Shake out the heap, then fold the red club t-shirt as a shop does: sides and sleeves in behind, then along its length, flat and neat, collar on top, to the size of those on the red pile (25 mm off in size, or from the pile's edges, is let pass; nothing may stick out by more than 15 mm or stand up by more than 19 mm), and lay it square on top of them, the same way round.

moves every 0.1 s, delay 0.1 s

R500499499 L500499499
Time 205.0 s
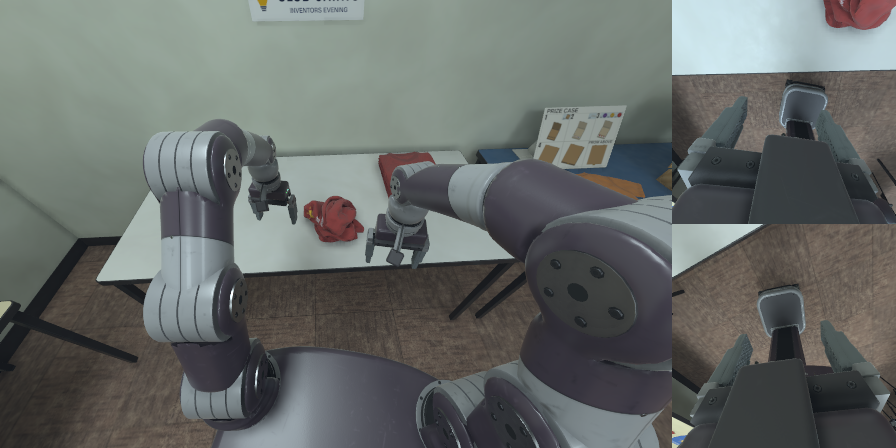C549 R533624331501600500599499485094e547533272 L456638376500600500599500485094e457546316

B503500501
B512500505
B523500510
R501501503 B534500514
B544500518
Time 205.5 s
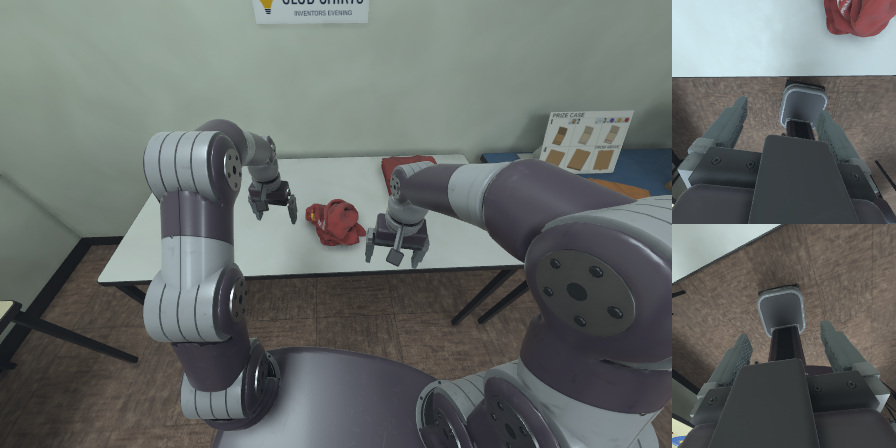C549 R533623332501600500599499485094e548533274 L456637377500600501599500485094e457546317

B552501522
B558501524
B560501525
B562501526
B559501525
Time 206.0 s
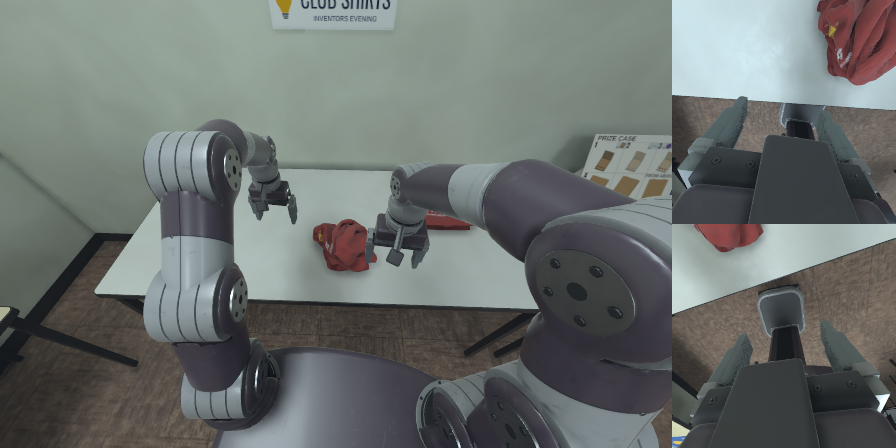C549 R533624331500600499599499485094e547533272 L455638376500600500599500485094e457546315

B556501524
B551500522
B544500518
B534500514
B523500510
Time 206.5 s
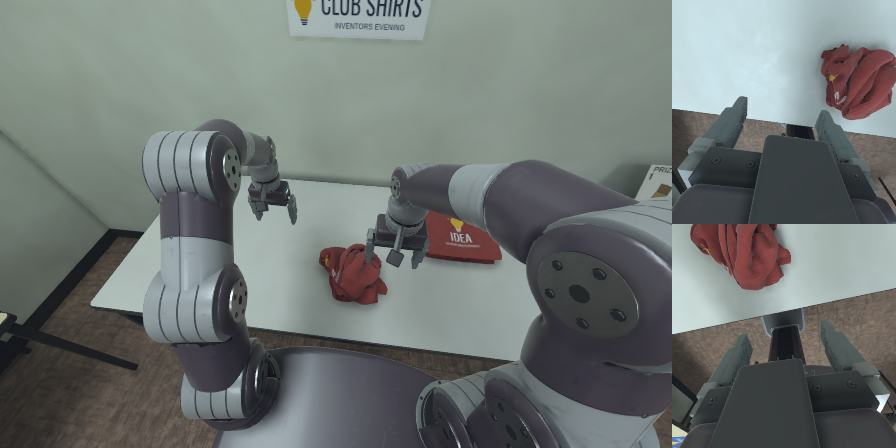C549 R533624330500600499599499485094e547533271 L455638375500600500599500485094e457546314

B511500505
hold
hold
hold
hold
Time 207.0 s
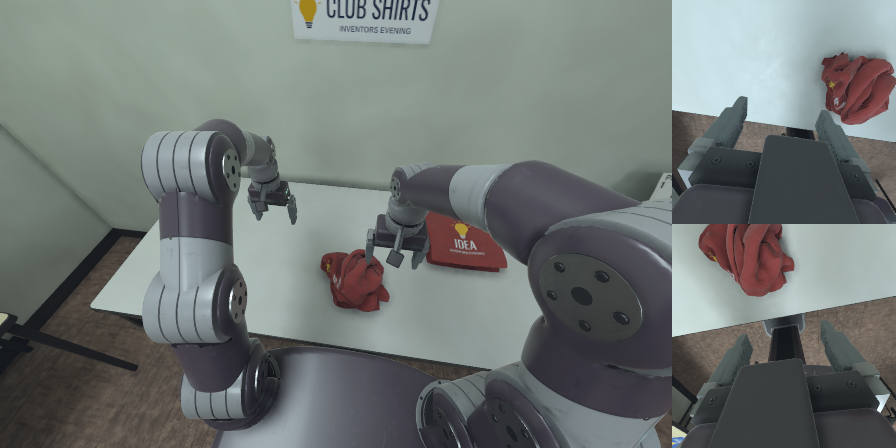C549 R533624331501600500599499485094e547533273 L455638376500600500599500485094e457546316

hold
hold
hold
R501499498
R503502501500496500500
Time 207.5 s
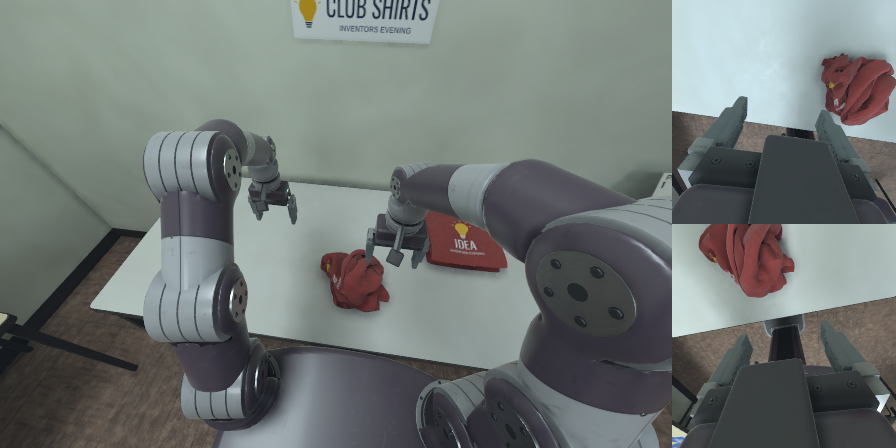C549 R533624331501600500599499485094e547533273 L455638376500600500599500485094e457546316

R505506505500492500497
R507510507500489500500
R509512507500487500500
R510514507501485500500
R510516508501484500496
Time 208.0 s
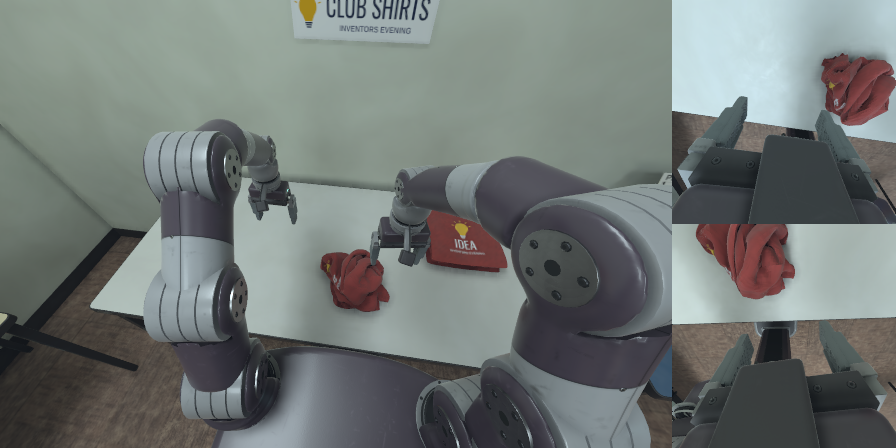C549 R537630335500600499600500507091e547535278 L455638376500600500599500485094e457546315

R510519508501483500500
R509520508501482500500
R508521508500482500500
R508522507500482500496
R507523506501482500500
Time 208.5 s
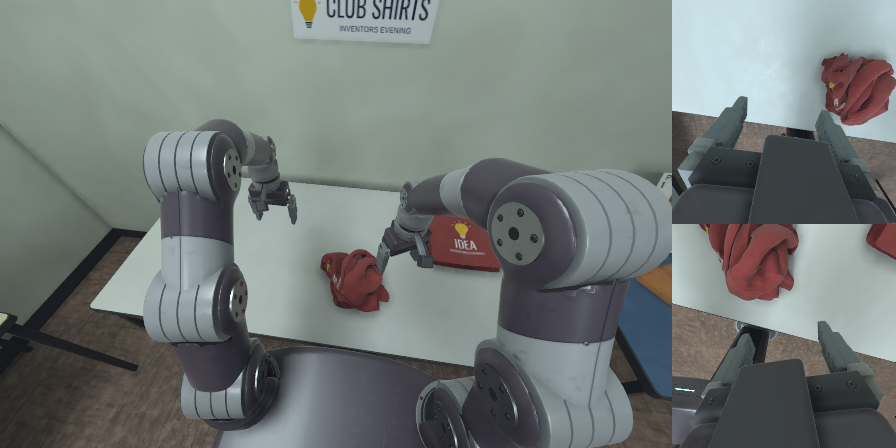C549 R542642340500600499591501540083e548539288 L455638376500600500599500485094e457546315

R507523506501483499500
R506524506501483499500
R505525505501482500495
R504526504501482500500
R503526504501483500500
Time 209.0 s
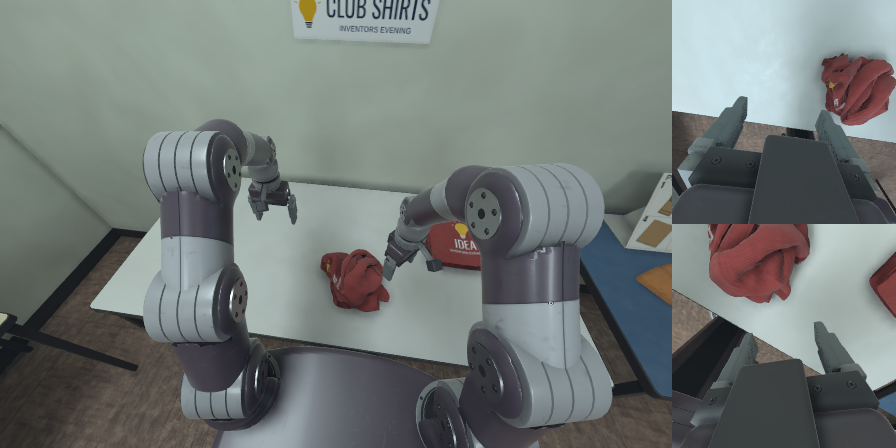C549 R545656344500600500573500569078e548545298 L455638376500600500599500485094e457546315

R503527502500482500500
R502527502500482500500
R501529501501483500500
R500530501501483500497
R500532501501482500497
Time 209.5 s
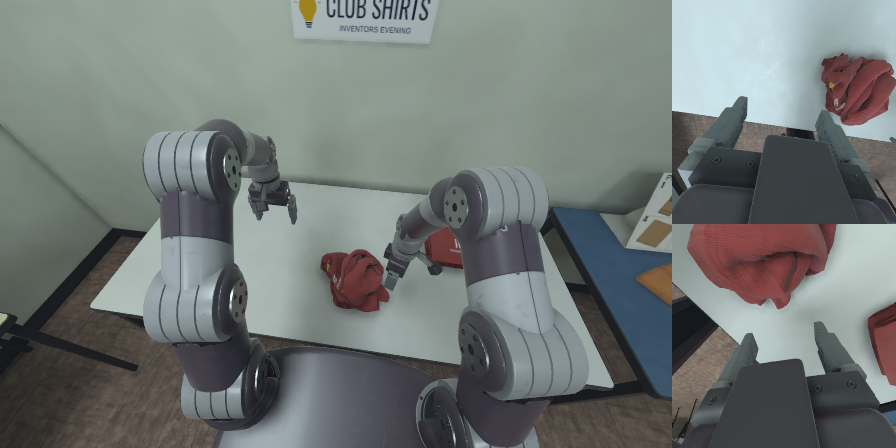C549 R545672345500600500545500589075e547555309 L455638376500600500599500485094e457546315

R500533501501482500500
R500532500500484500500
R499528500501487500500
R499524499501489500500
R499517499501491500500
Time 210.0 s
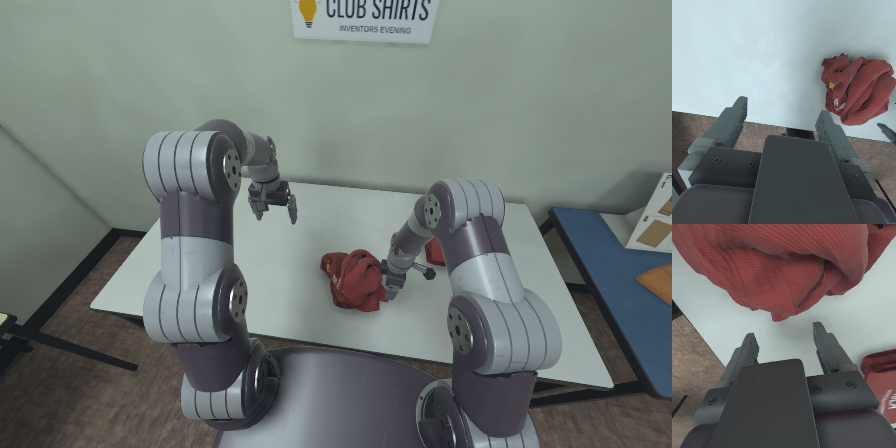C549 R545689346500600500518500598075e546567318 L455638376500600500599500485094e457546315

R500509499500495500500
R500503499
hold
hold
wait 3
R501498498
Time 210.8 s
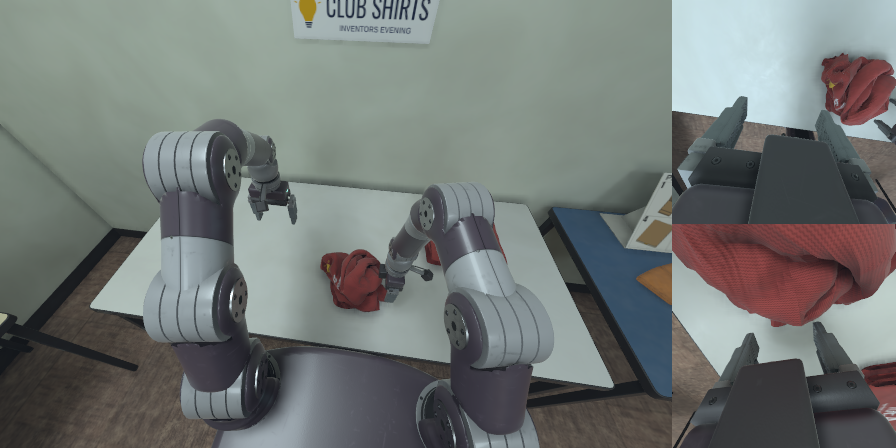C549 R545692346500600500514500599075e546570320 L455638376500600500599500485094e457546315

hold
R500499499
hold
hold
R498521500
R495539501
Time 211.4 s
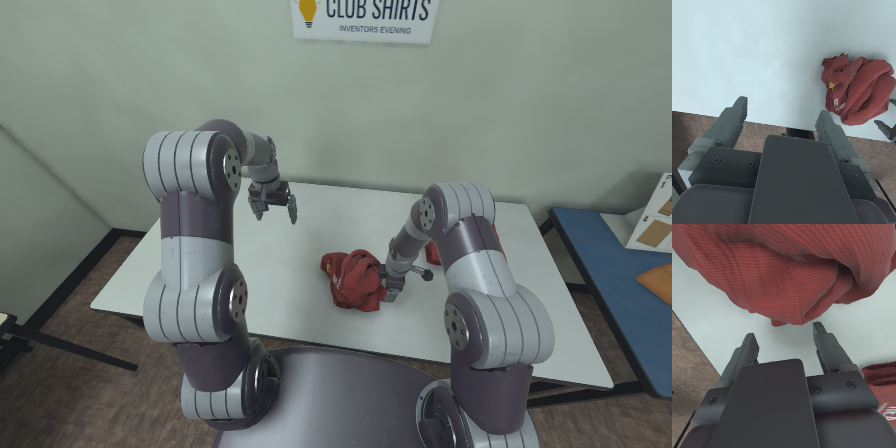C549 R544695346500600500514500599075e546572321 L455638376500600500599500485094e457546316

R497529501
R499509500
hold
hold
hold
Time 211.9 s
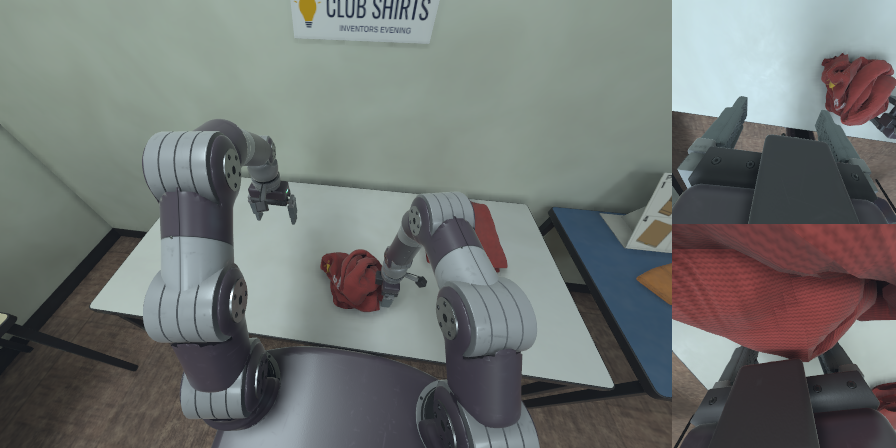C549 R543703346500600500514500599075e545579324 L455638376500600500599500485094e457546315

hold
R500502500
R500504499
R501505498
R501505499
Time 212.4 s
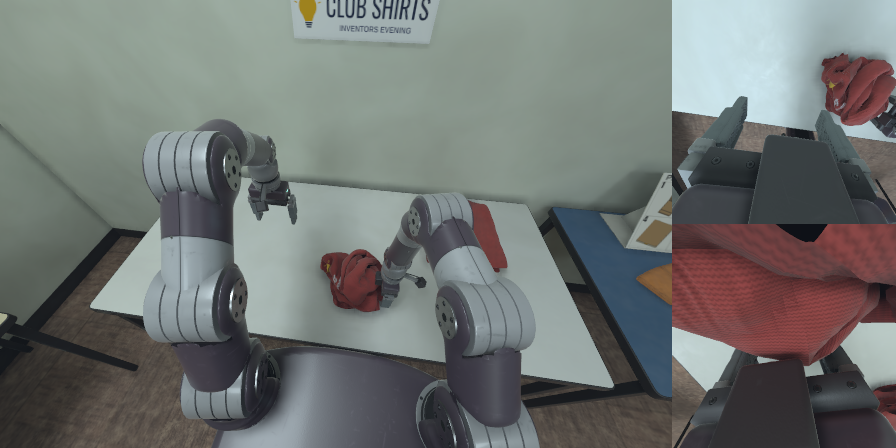C549 R544704346500600500514500599075e545580325 L455638376500600500599500485094e457546315

R500505499
R500505499
R500505499
R500505499
R500505499
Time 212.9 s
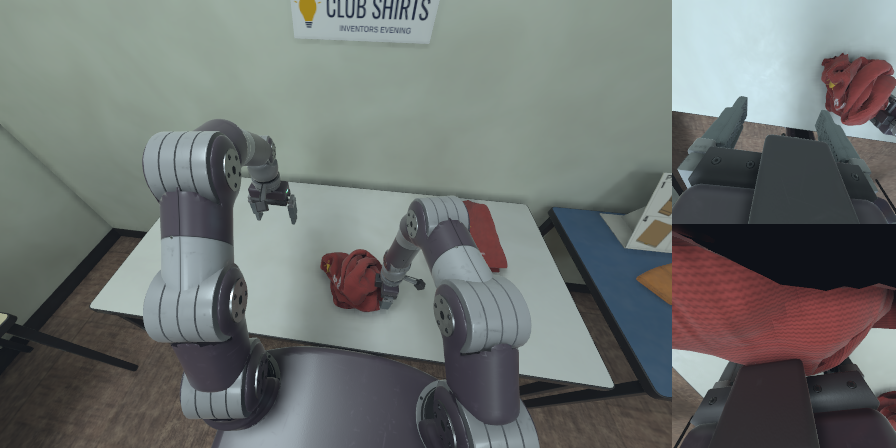C549 R544707346500600500514500599075e545583326 L455638376500600500599500485094e457546315

R500499499
hold
hold
hold
hold
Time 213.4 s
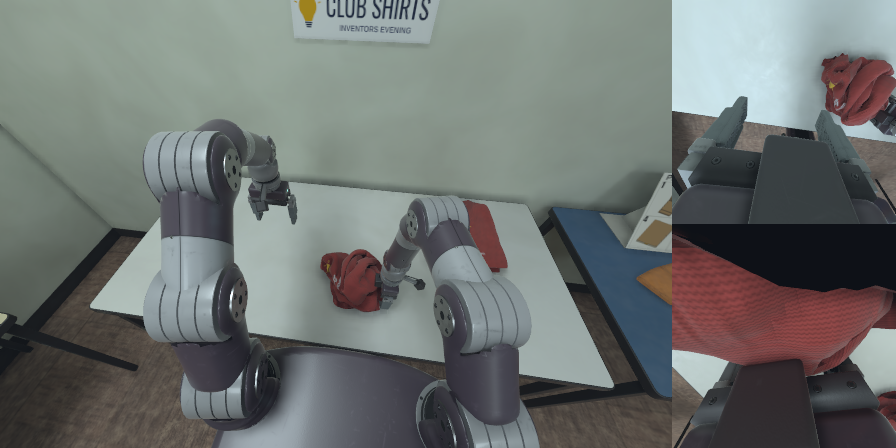C549 R543707346500600500514500599075e544583325 L455638376500600500599500485094e457546315

hold
R501499499500500500482
hold
hold
hold
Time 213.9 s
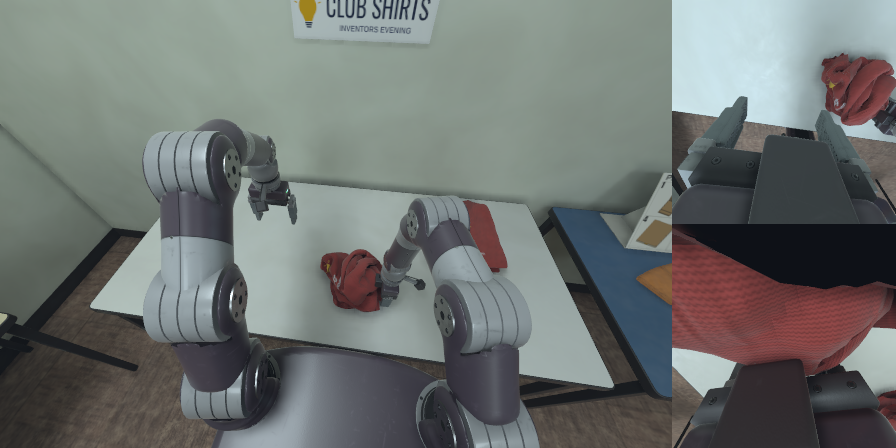C549 R544707346500600500514500599057e545583325 L455638376500600500599500485094e457546315

R500500500501500500481
hold
R500500499500500500500
hold
R500500499500500500490
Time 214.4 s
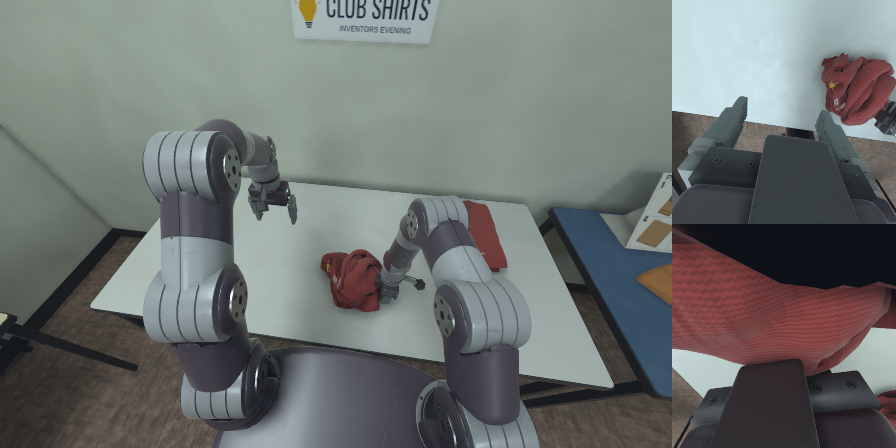C549 R544707346500600500514500599038e545583326 L455638376500600500599500485094e457546315

R500500499500500500490
R500500500500500500490
hold
hold
hold
hold
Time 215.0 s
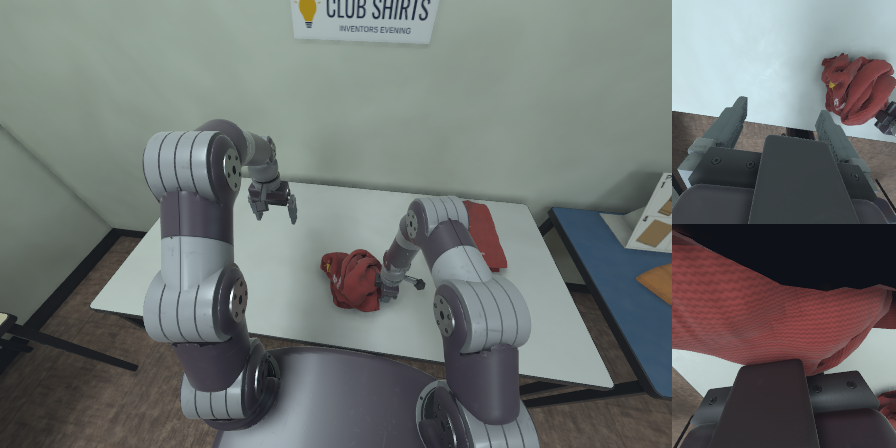C549 R543707346500600500514500599018e544583326 L455638376500600500599500485094e457546315

hold
hold
R500500499
R500500499500500500491
R500500499500500500491
R500500499501500500495
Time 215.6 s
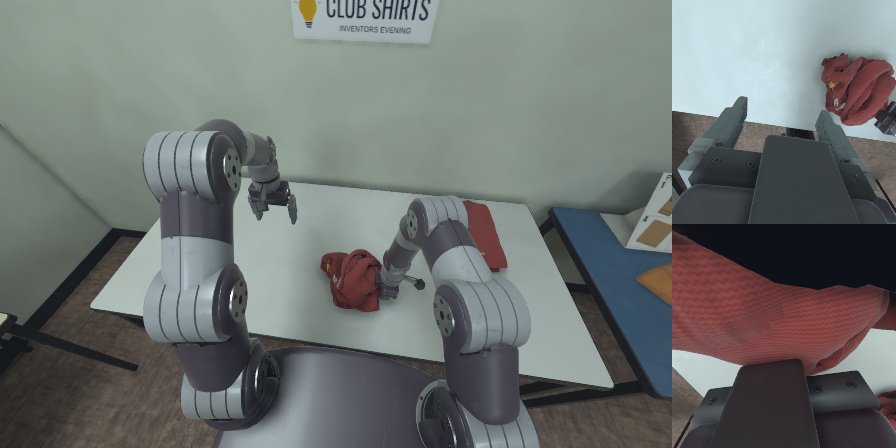C549 R543707346500600500514500599009e544583326 L455638376500600500599500485094e457546315

hold
hold
hold
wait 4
R500489500
R499477500
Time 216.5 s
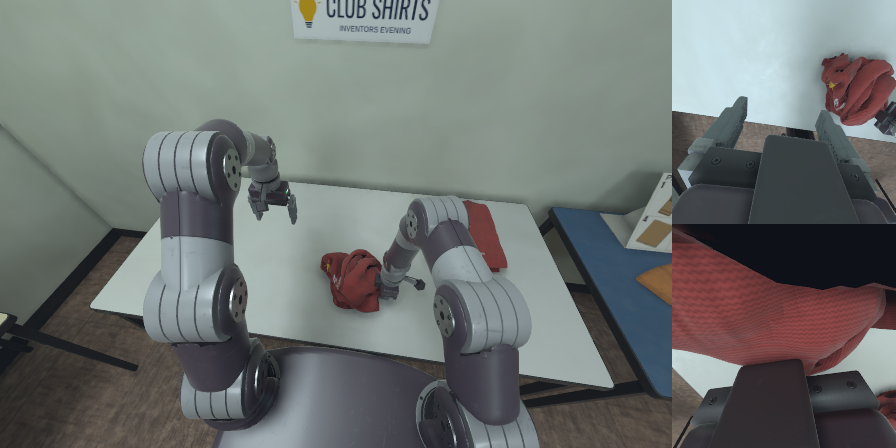C549 R543706346500600500514500599007e544581325 L455638376500600500599500485094e457546315

R498468501
R497462501
R496455502499500501500
R496451503500500501500
R495449505504500500500
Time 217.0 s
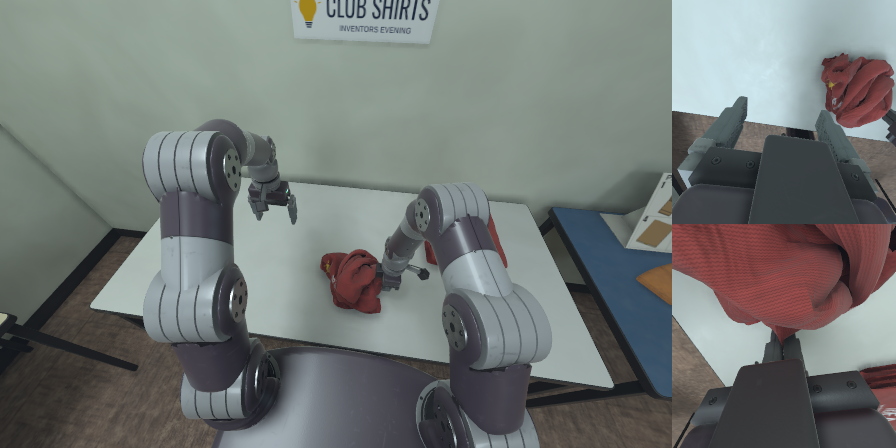C549 R542686347500600501514500599007e545563316 L455638376500600500599500485094e457546315

R493449508509500500500
R491449510512500501500
R489448511513500501500
R488448512513500501500
R487449512514500501500
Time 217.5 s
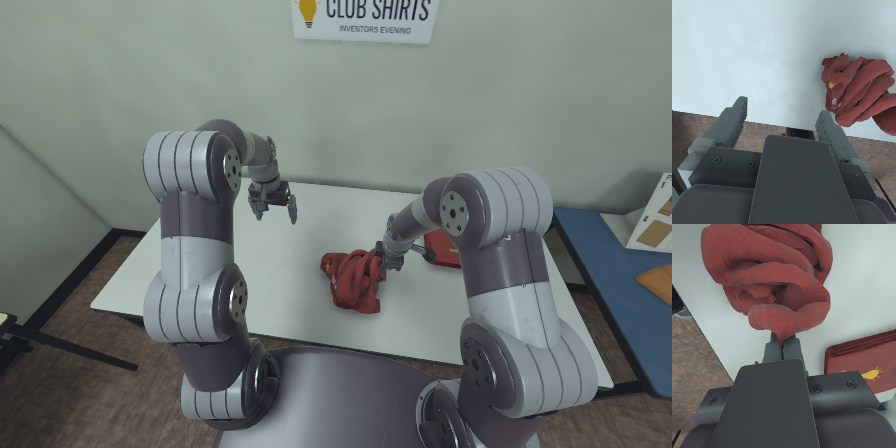C549 R537658353499598520514480597007e544545297 L455638376500600500599500485094e457546315

R486450513514500500500
R486450512513500500500
R487448512514500501500
R489449510514500501500
R491448509514499501500
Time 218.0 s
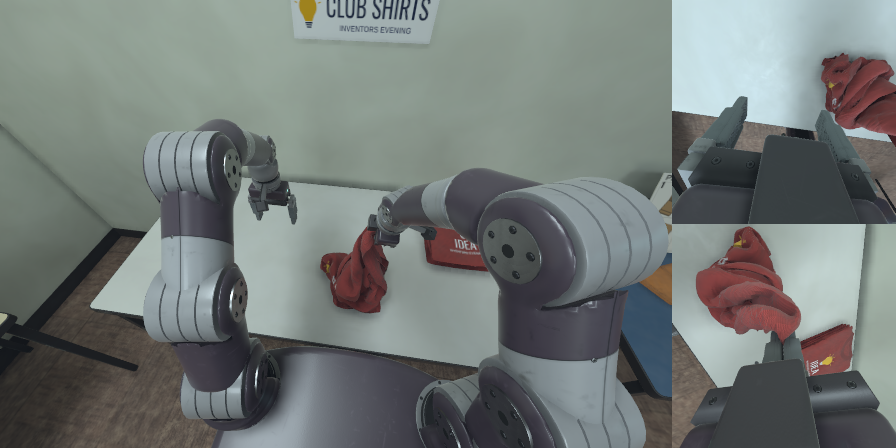C549 R530630360498589545514456588007e545536278 L455638376500600500599500485094e457546315

R492446508514499501500
R494447506514498501500
R495447506514496500500
R495446505513495500500e507491478 Le500501500
R495446505513496501500e507492479
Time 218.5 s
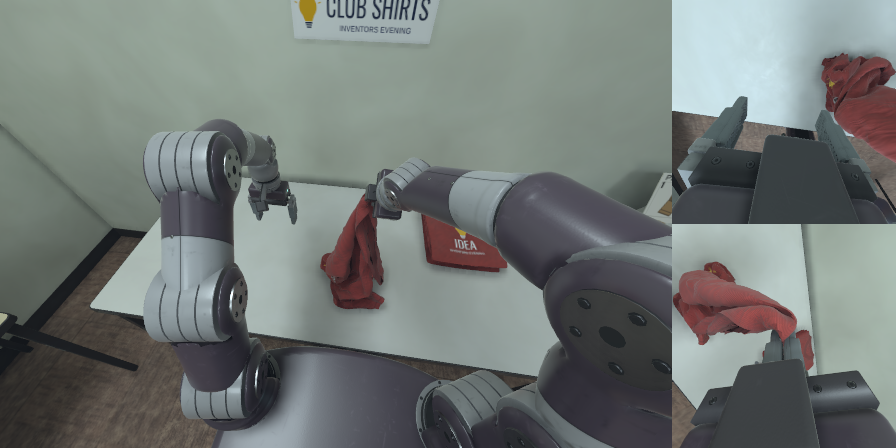C549 R526601364495574567511434574007e549532263 L455638376500600500599500485094e457547316

R495446505514496501500e507494481 Le500501500
R495446504514495500500
R496445503514495500500
R496444503514496500500
R497445502514496501500
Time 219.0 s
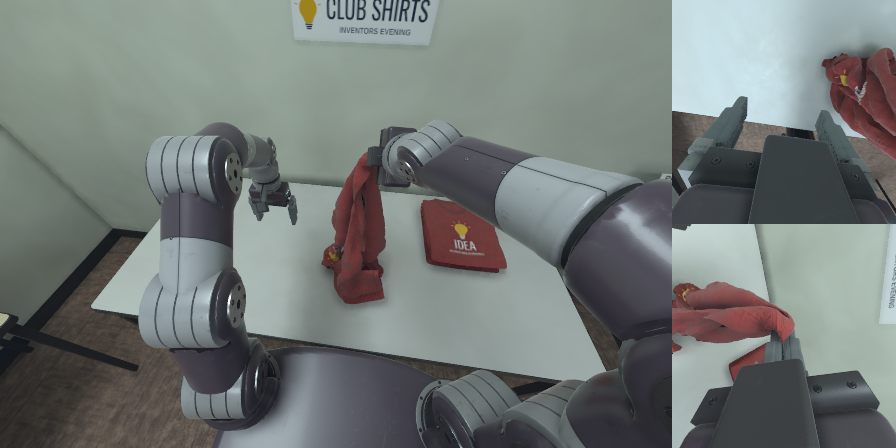C549 R523572367488555582506418556007e553531254 L455639376500600500599500485094e457548315

R497445502514495501500
R498449501512496500500
R499456500511497500500
R499464499510497501500
R499471499508497501500
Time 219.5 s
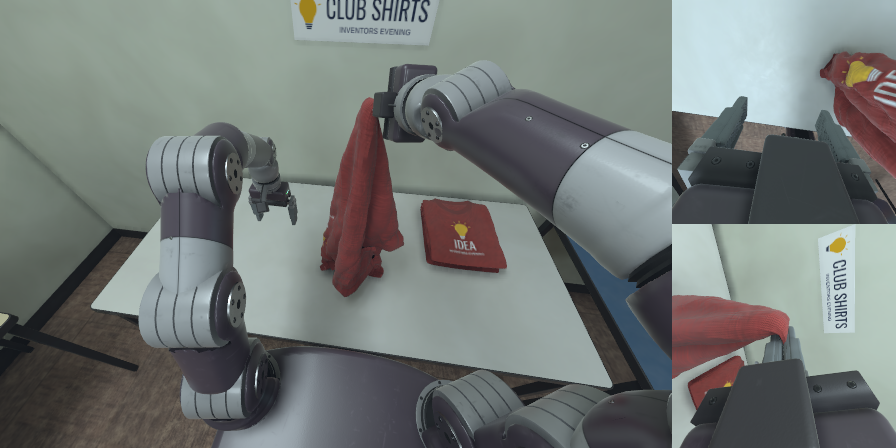C549 R522546369482536592502407537007e554531250 L455639376500600500599500485094e457548316

R500483499
R501493499
hold
hold
hold
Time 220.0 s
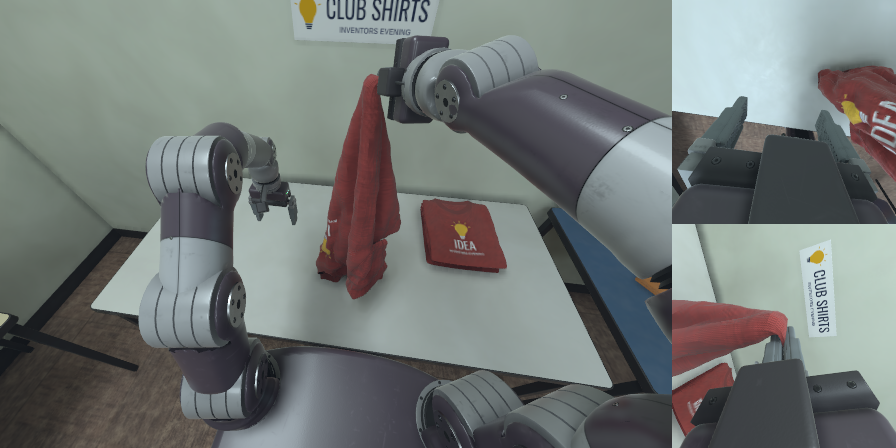C549 R522540369480531593502405533007e554531249 L455639376500600500599500485094e457548315

R500499498
R500499498501500500500
R500498498 L500498499
R500494498e500496500 L500495499e500496500
R500489498e500490500 L500490499e500490500
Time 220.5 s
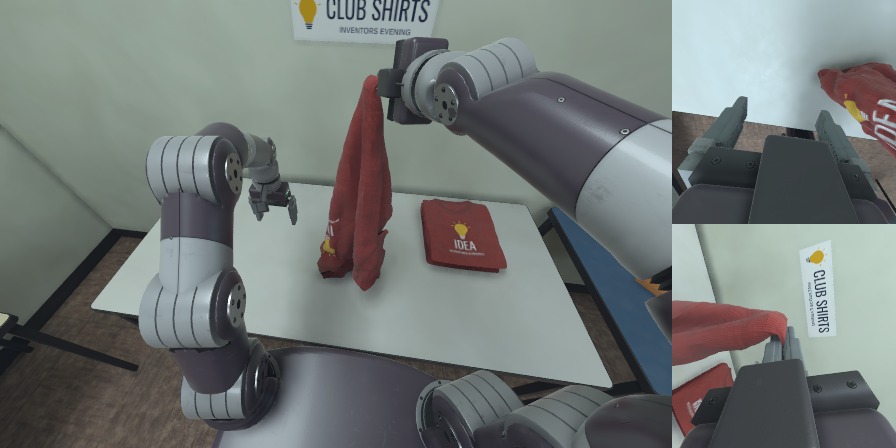C549 R521540369480531593502405532007e554530249 L455639376500600500599500485094e457547315

R500485498e500485500 L500485498e500486500
R500482498e500482500 L500482498e500482500
R501478498e500480501 L501477499e500479500
R501474499e500479501 L501474499e500478499
R501473499e500479501 L500473499e500478498
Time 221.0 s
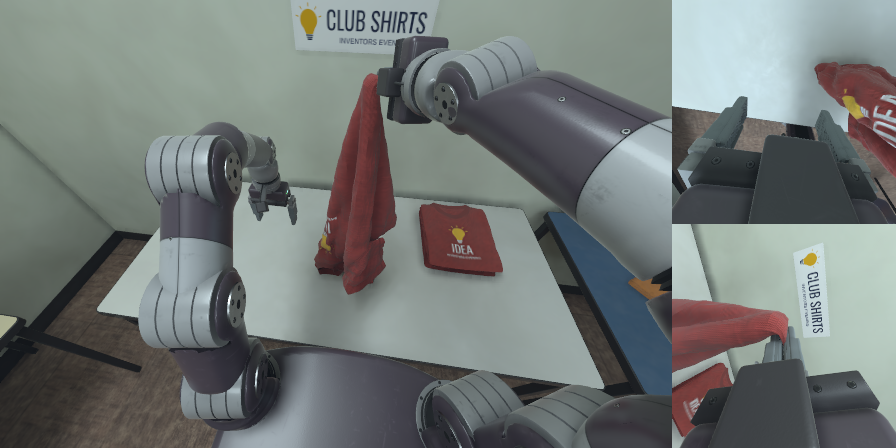C549 R521539369480531593502405532007e554529249 L456638376500600500599500485094e457546315

R500476498e500479501 L500477499e500479499
R500478498e500479500 L500479498e500479500
R500479498e500479500 L500479498e500479500
R500478498e500479500 L500478499e500479500
R500477498e500479500 L500478499e500479500
